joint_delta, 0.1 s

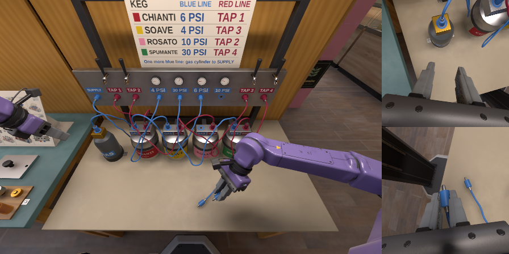R joints 83 60 85 131 85 84 -70, 298 -100 197, -35 37 -86, 90 40 -19, 17. L joints 75 97 118 106 70 99 -45, 456 477 329, 31 -15 -94, -42 -91 1, 38. Torso joints 763. Base. Head 1 48. Camera 129 1 737, 67 1 -74, 1 -100 0

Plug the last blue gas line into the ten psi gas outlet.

R573505530522477554698483 B500500500
